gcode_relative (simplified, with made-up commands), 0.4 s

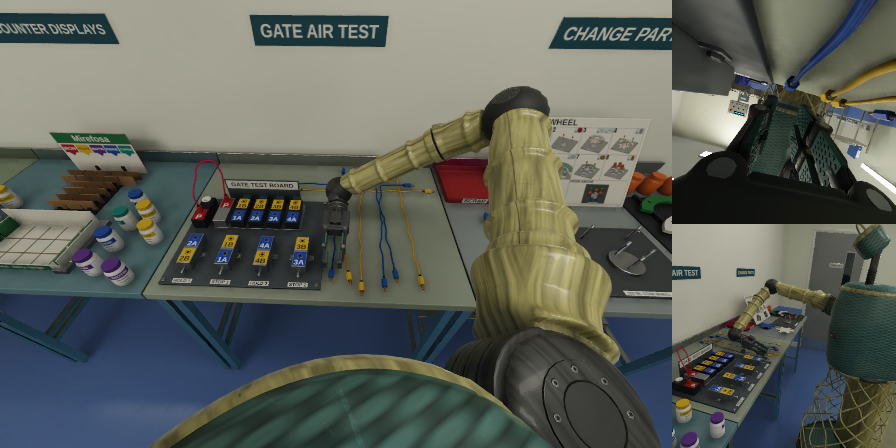R 514 -258 56, -78 55 -30, -57 -82 0, 28. Base. Head -30 46. Camera 120 -41 671, 60 -35 -72, -50 -87 0

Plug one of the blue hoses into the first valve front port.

G91 G1 X1.5 Y1.0 Z-10.4 A0.1 B0.0 C-0.5 S21.8
